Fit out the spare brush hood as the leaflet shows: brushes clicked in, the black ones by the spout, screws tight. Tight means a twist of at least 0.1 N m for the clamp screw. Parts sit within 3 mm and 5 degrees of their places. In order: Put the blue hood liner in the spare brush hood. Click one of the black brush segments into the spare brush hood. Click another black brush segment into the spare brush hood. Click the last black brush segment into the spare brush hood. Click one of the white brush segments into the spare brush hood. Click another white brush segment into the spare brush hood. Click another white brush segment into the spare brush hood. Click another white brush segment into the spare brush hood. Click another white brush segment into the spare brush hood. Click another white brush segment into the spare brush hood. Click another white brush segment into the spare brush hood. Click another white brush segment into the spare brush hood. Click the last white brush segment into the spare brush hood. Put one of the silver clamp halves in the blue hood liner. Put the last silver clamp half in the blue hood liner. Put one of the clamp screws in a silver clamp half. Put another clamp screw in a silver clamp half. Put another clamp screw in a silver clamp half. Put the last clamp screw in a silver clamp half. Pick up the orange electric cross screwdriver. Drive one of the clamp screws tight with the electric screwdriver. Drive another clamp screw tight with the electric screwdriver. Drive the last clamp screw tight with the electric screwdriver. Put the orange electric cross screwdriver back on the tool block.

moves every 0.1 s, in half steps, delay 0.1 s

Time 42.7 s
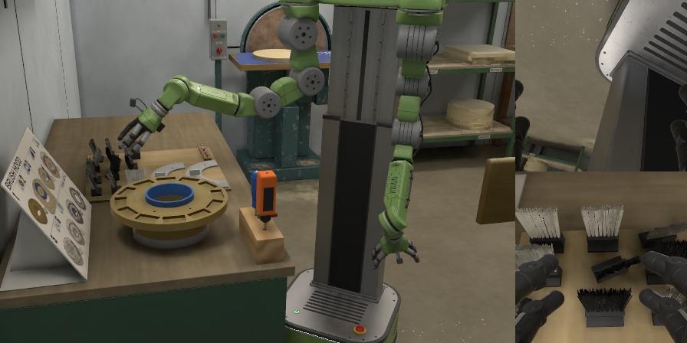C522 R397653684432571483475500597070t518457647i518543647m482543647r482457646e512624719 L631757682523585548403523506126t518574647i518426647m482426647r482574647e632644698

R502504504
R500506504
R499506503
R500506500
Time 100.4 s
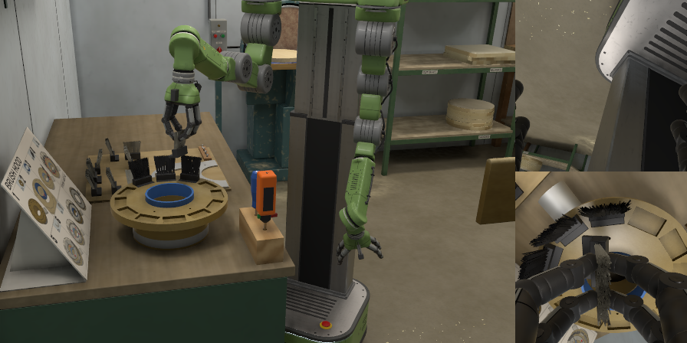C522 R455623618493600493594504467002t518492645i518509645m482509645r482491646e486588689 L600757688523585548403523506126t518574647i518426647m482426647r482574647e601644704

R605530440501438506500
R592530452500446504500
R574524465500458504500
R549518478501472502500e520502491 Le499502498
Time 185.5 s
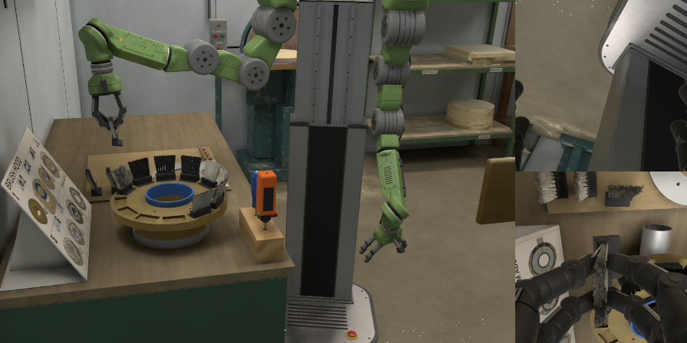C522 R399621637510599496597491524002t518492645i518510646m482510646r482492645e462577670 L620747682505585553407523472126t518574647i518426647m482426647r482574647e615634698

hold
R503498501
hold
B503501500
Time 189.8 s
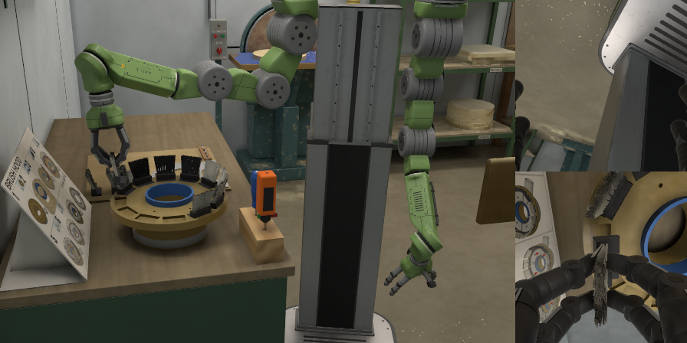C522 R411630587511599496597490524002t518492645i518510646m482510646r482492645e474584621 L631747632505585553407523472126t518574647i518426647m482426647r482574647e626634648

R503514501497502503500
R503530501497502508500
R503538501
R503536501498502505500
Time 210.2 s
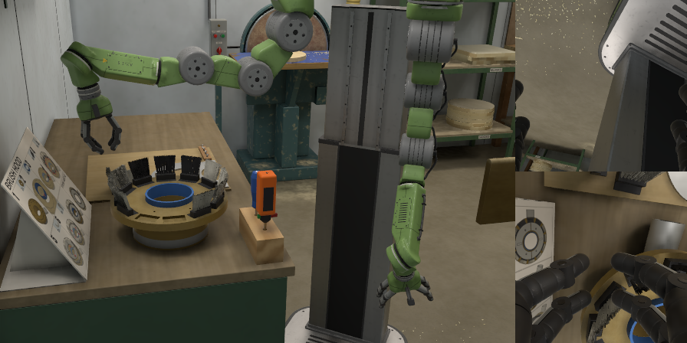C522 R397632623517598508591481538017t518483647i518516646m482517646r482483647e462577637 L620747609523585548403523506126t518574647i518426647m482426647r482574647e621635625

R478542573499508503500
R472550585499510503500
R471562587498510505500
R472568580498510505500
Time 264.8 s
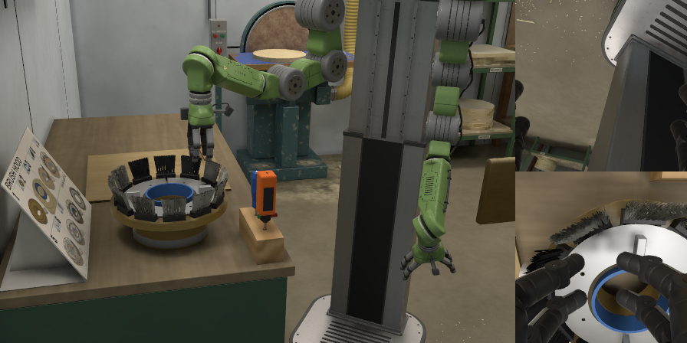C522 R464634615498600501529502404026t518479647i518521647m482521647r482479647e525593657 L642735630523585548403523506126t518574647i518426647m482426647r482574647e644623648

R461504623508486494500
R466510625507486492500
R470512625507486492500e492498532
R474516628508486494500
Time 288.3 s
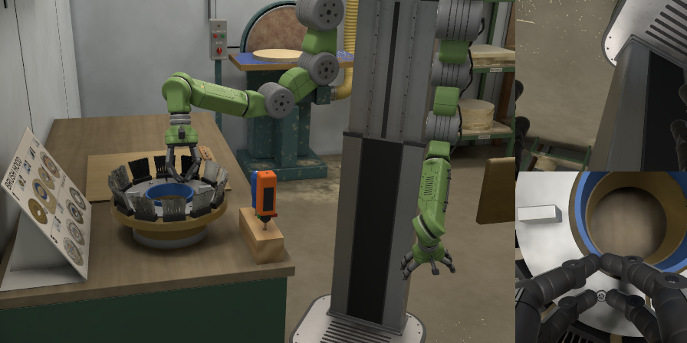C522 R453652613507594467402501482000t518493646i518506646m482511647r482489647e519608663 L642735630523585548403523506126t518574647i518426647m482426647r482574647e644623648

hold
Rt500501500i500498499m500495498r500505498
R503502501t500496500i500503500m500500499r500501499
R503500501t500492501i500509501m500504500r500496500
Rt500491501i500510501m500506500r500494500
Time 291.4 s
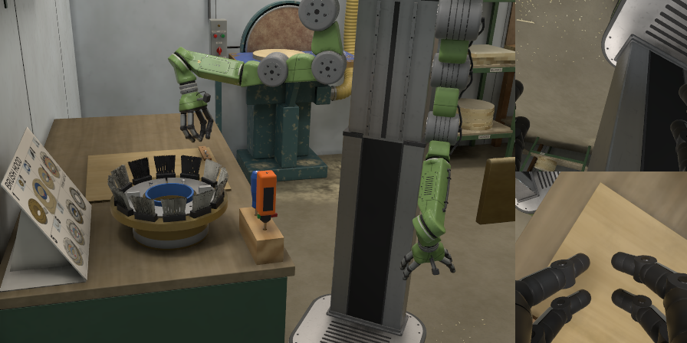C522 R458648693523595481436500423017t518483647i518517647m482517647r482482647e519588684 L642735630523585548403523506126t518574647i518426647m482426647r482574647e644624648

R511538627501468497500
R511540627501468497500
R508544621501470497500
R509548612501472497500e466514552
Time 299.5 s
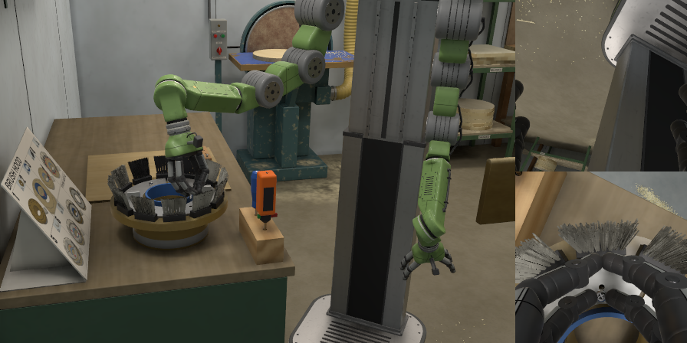C522 R464645575523594475424501435000t518495646i518508647m482511647r482489647e508594641 L642735630523585548403523506126t518574647i518426647m482426647r482574647e644623648

hold
R501506502
R501516502
R501522502
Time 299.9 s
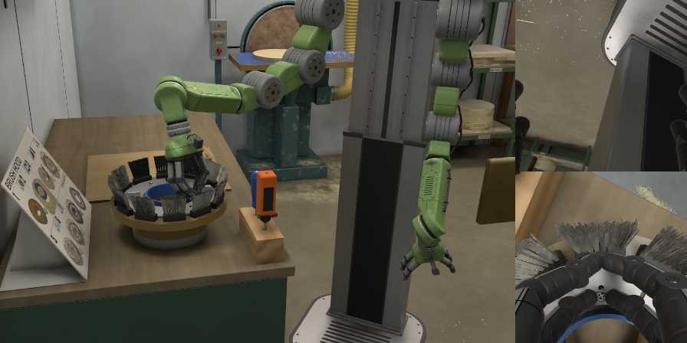C522 R464646575523594475424501435000t518495646i518508646m482511647r482489647e508594641 L642735630523585548403523506126t518574647i518426647m482426647r482574647e644623648

R501522502498502501500
R502520504
R503516503
R503512501
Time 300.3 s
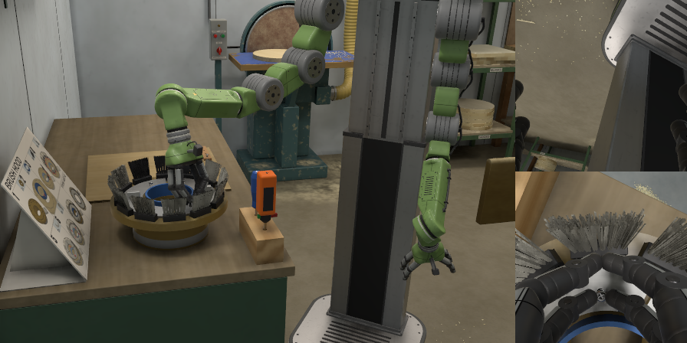C522 R464651575522594474424500435000t518495646i518508646m482511647r482489647e509596641 L642735630523585548403523506126t518574647i518426647m482426647r482574647e644623648

R503506501
R503502501
Rt500502499
hold
hold
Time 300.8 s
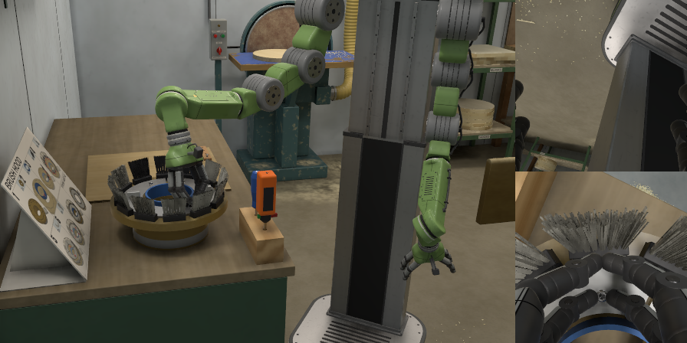C522 R464652575522594474424500435000t518495646i518508646m482511647r482489647e509597641 L642735630523585548403523506126t518574647i518426647m482426647r482574647e644623648

Rt500501499i500498499m500494498r500505498
Rt500495500i500503500m500499499r500501499
Rt500489500i500509500m500504499r500496499
Rt500488501i500510501m500506500r500494500
R503500503t500492500m500506500r500493500
Rm500506501
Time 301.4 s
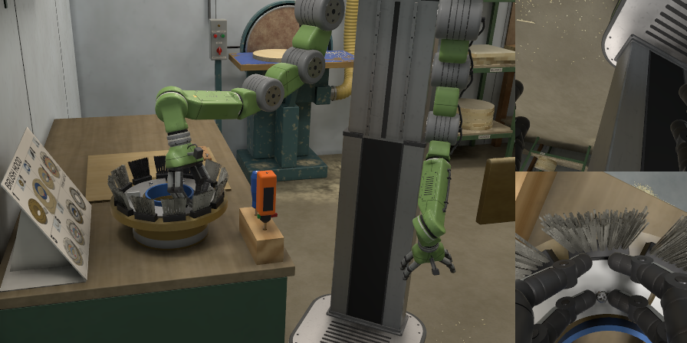C522 R464652575522594474424500435016t518484647i518515646m482514646r482487646e509597641 L642735630523585548403523506126t518574647i518426647m482426647r482574647e644623648

Ri500501500r500495501
Rt500501500m500504501r500496501
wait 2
R501496502
R501488502
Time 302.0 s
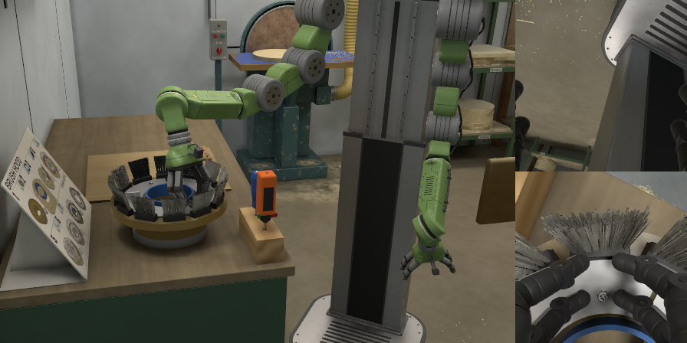C522 R464652575522594474424500435018t518483646i518517647m482518646r482482646e509597641 L642735630523585548403523506126t518574647i518426647m482426647r482574647e644623648

R503472501m500500501r500500501
R502456504500498500500m500498500r500502500
R500444515500494500500
R494438531501490502500
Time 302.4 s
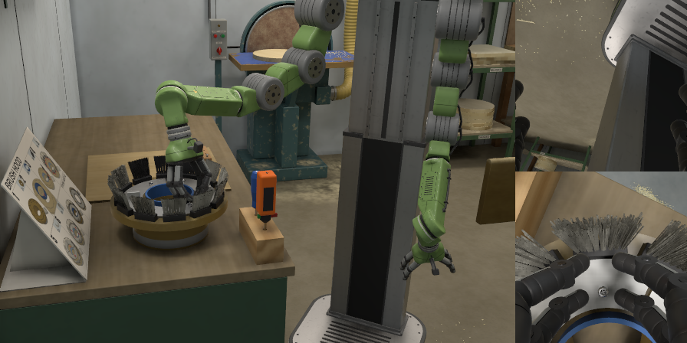C522 R464647575522594474424500435018t518483646i518517647m482519647r482481647e509595641 L642735630523585548403523506126t518574647i518426647m482426647r482574647e644623648

R490444557502482504500
R486454581502476505500
R484470606503468507500
R480482623505462506500
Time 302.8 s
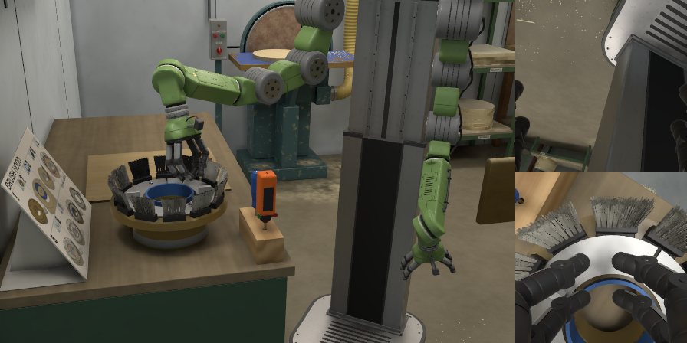C522 R462636586522595477432498427018t518483646i518517647m482518647r482482647e509592646 L642735630523585548403523506126t518574647i518426647m482426647r482574647e644623648

R483492633505458506500
R484496636507456506500
R486500635506456504500
R488502635506458504500e513460544 Le500502500
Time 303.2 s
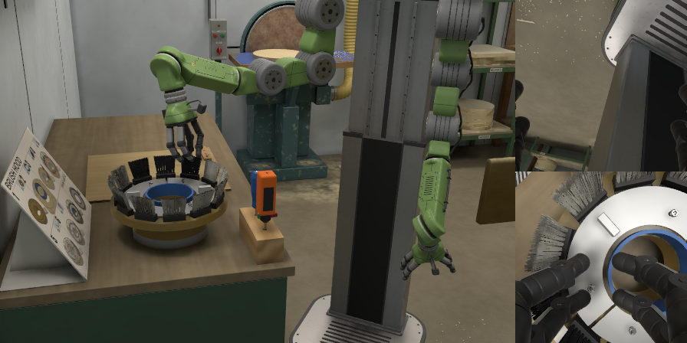C522 R458634613522596485456496410018t518483646i518517647m482518647r482482647e512587657 L642735630523585548403523506126t518574647i518426647m482426647r482574647e644623648

R491508636506458504500
R495516636505456502500
R497524635507456501500e512504536
R499530634506458499500e511522534
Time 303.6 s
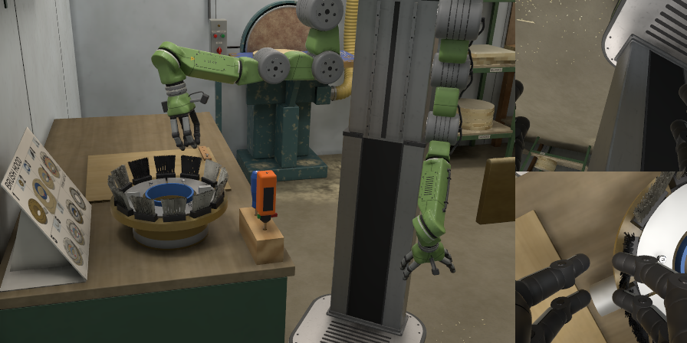C522 R455635642522597494486498401018t518483646i518517647m482518647r482482647e515581667 L642735630523585548403523506126t518574647i518426647m482426647r482574647e644623648

R502536633506458499500e510522533
R504540632506458499500e512520532 Le497494493
R506540631505460498500e509522531
R509542632505460498500
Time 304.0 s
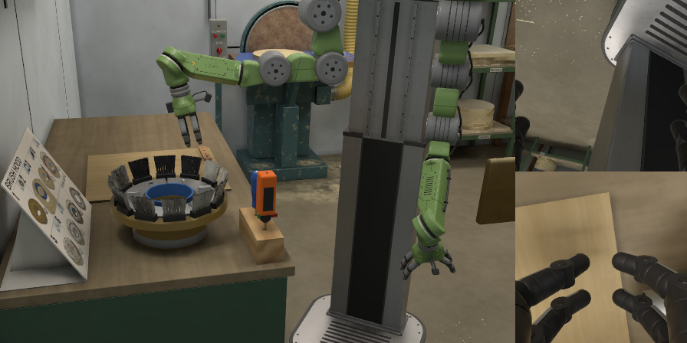C522 R455643670522597504516500401018t518483646i518517647m482518647r482482647e518586674 L642735631523585548403523506126t518574647i518426647m482426647r482574647e644624649

R512544630505458498500
R512540630506458495500
R515540631506458495500
R517542631506458495500
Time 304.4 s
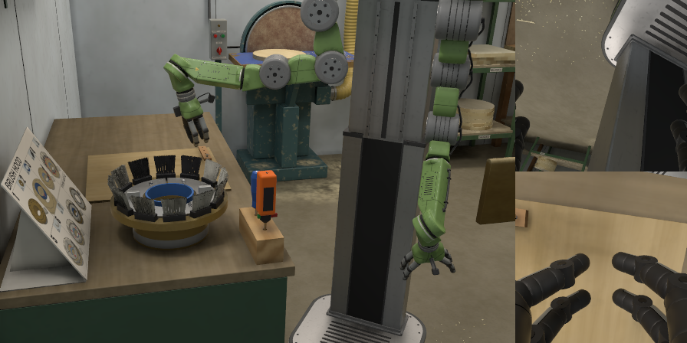C522 R457652697523597513544502410018t518483646i518517647m482518647r482482647e519589680 L642735630523585548403523506126t518574647i518426647m482426647r482574647e644624648

R521544624506460493500
R522546617506464493500
R518542599505468496500
R515536579505474496500e498510521
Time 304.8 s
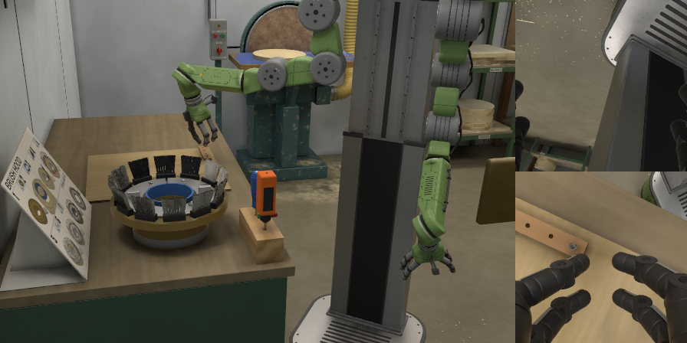C522 R460661724523595521567501426018t518483646i518517647m482518647r482482647e519593687 L642735631523585548403523506126t518574647i518426647m482426647r482574647e644624648

R511526554503482497500e498504514
R508518532504490498500e500504509
R504508514
hold
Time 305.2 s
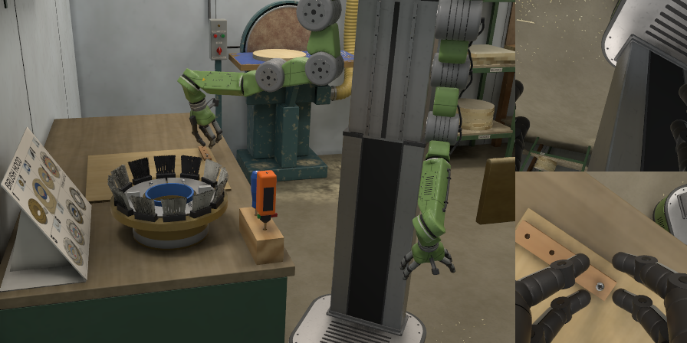C522 R462667737522594526577499436018t518483646i518517647m482518647r482482647e518594691 L642735631523585548403523506126t518574647i518426647m482426647r482574647e644624648

hold
hold
R502504499
R501510497498498501500
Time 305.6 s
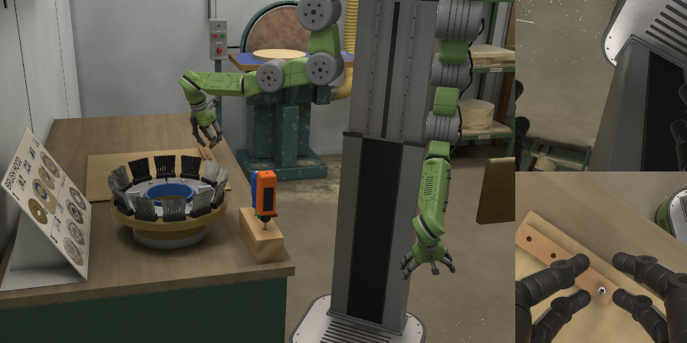C522 R463667737522594527577500436018t518483646i518517647m482518647r482482647e519594690 L642735631523585548403523506126t518574647i518426647m482426647r482574647e644624648

R499520498
R499528498
R501528497
R501522497
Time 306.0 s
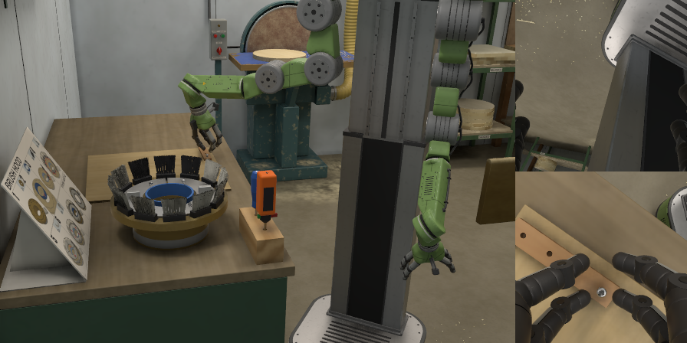C522 R462672737522594526578500437018t518483646i518517647m482518647r482482647e518596691 L642735631523585548403523506126t518574647i518426647m482426647r482574647e644624648

R502514499
R504510500
hold
R502500499
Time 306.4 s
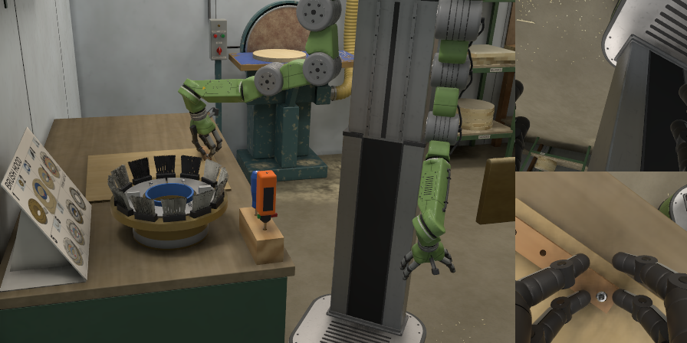C522 R462675737522594526578500437018t518483646i518517647m482518647r482482647e518597691 L642735631523585548403523506126t518574647i518426647m482426647r482574647e644624648

R502500499r500501500
hold
Rm500499500
hold
Rt500505500i500495500m500494500r500506500
hold
Rt500505500i500495500m500494500r500506500
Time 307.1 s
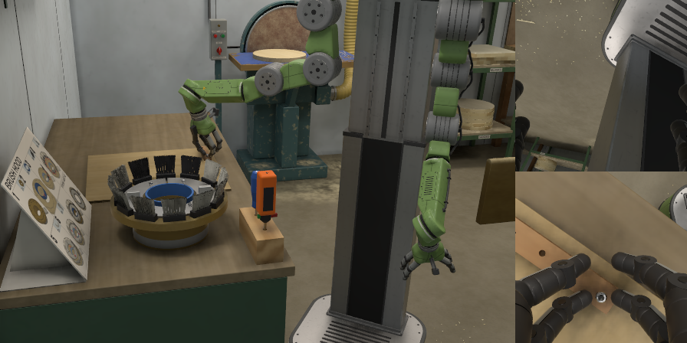C522 R462676737521594526578500437014t518486647i518516647m482515647r482485647e518598691 L642735631523585548403523506126t518574647i518426647m482426647r482574647e644624648

Rt500505500i500495500m500494500r500506500
Rt500505500i500495500m500494500r500503500
Rt500505500i500495500m500499499r500501499
Rt500505500i500495500
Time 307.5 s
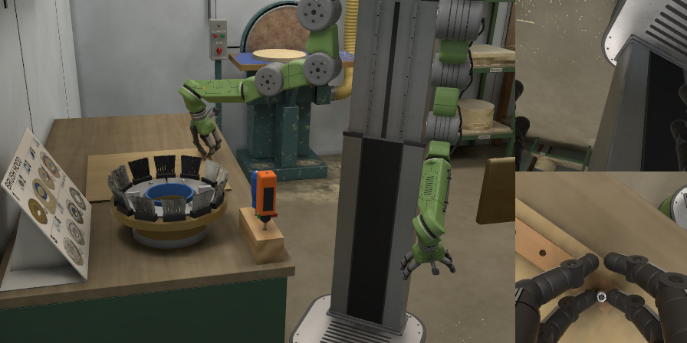C522 R462675737521594526578500437002t518492647i518510647m482512648r482488648e518597691 L642735631523585548403523506126t518574647i518426647m482426647r482574647e644624648

Rt500500499i500498499m500495498r500505498
Rt500502498i500495497m500491497r500509497
hold
Ri500496498
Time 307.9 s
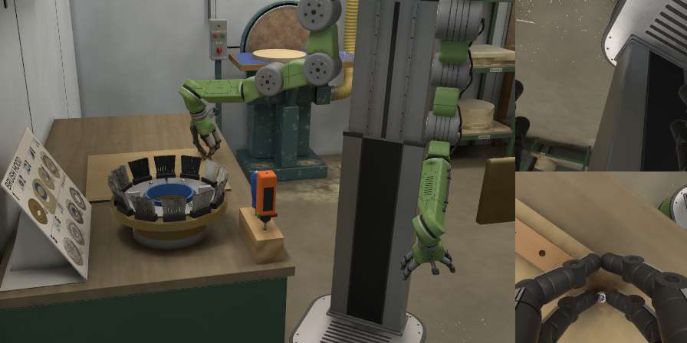C522 R462676737522594526577500437000t518493646i518507646m482511647r482489647e518597691 L642735631523585548403523506126t518574647i518426647m482426647r482574647e644624648

Ri500497499
hold
R502498499
R502496499
R501488497500498500500
R500478491498494501500
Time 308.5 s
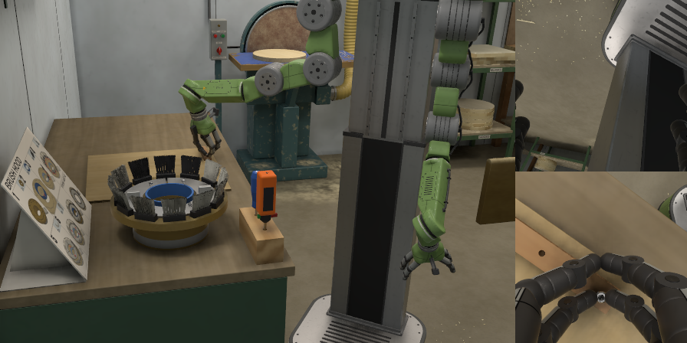C522 R462675736522594526578500437000t518494646i518507646m482511647r482489647e518597691 L642735631523585548403523506126t518574647i518426647m482426647r482574647e644624648

R498466475495486498500
R495456454491476495500
R492448429484462494500
R489446406479448492500
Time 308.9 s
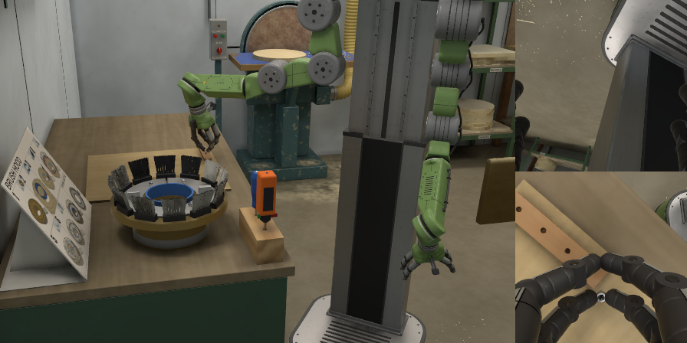C522 R461668729520595524585495448000t518494646i518507646m482511647r482489647e520595689 L642735631523585548403523506126t518574647i518426647m482426647r482574647e644624648

R487448392476438491500e516482471
R485452382474432492500e516498471
R485454378475428494500e512506473 Le498498496
R484456376476428495500e508504474
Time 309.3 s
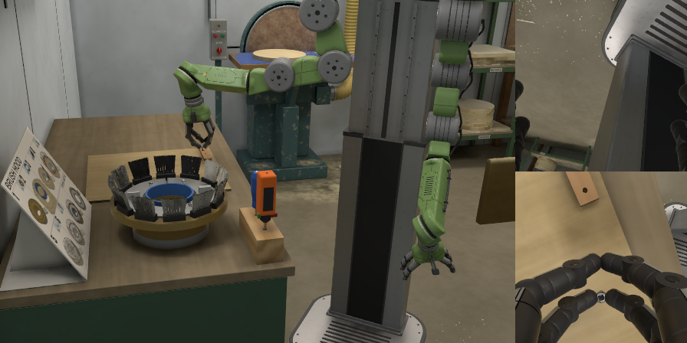C522 R458657706515597517599486494000t518494646i518507646m482511647r482489647e524592682 L642735631523585548403523506126t518574647i518426647m482426647r482574647e644624649

R483456374475426498500e500502476
R484458376475426498500e496500477 Le499500498
R484454376478426499500e491496475
R482454377479426503500
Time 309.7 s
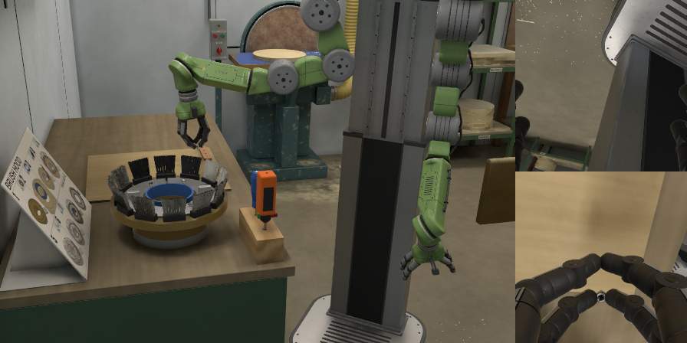C522 R454648679510599508587487548000t518494646i518507646m482511647r482489647e525592677 L642735631523585548403523506126t518574647i518426647m482426647r482574647e644624648

R484456376480426505500e484490474
R484454376479426507500e481488471
R486458375482424508500
R483462374483424510500
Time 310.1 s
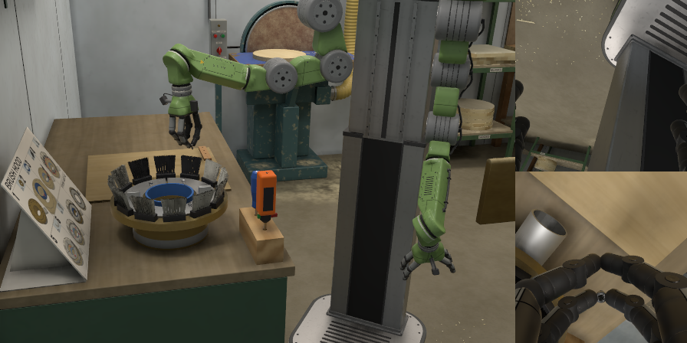C522 R450639653505600498550499587000t518494646i518507646m482511647r482489647e522590671 L642735630523585548403523506126t518574647i518426647m482426647r482574647e644624648

R483470374483424512500
R483480374482424514500
R483488374483424516500
R484494371486424517500
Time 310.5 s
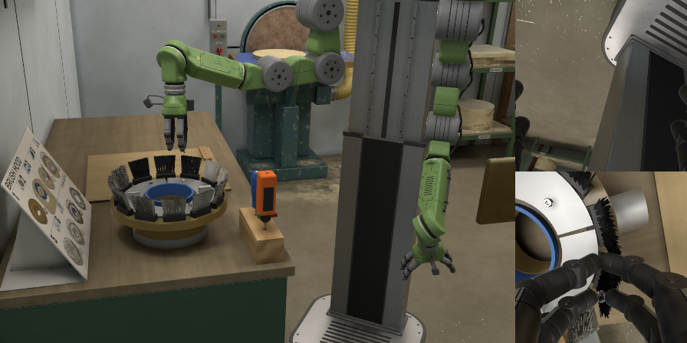C522 R446634626500599489495511599000t518494646i518507646m482511647r482489647e517587663 L642735630523585548403523506126t518574647i518426647m482426647r482574647e644624648

R484498371487424521500
R484502371486424524500
R482504372487426525500
R483504374489426525500
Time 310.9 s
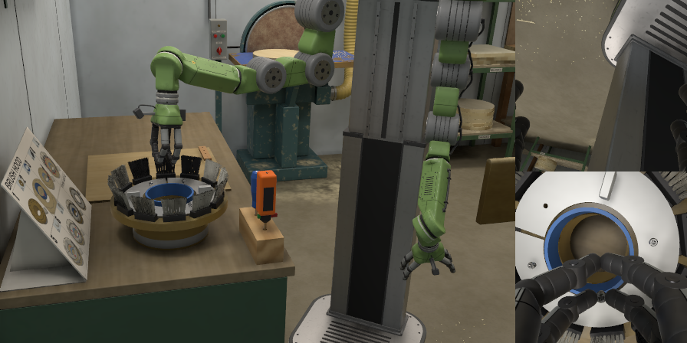C522 R442634598495598480442514580000t518494646i518507646m482511647r482489647e511586653 L642735630523585548403523506126t518574647i518426647m482426647r482574647e644624648

R485510384490432526500
R487524398492442526500
R491534421494454520500
R493534446493468514500
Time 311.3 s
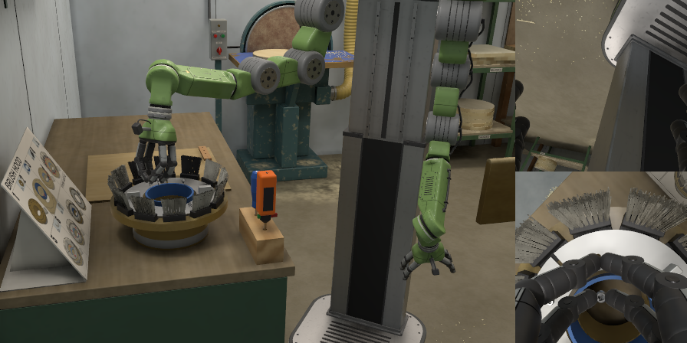C522 R439638575490596472411504545000t518494646i518507646m482511647r482489647e506584642 L642735630523585548403523506126t518574647i518426647m482426647r482574647e644624648

R498532470495480509500
R499526487496492506500
R501514497
R503506501
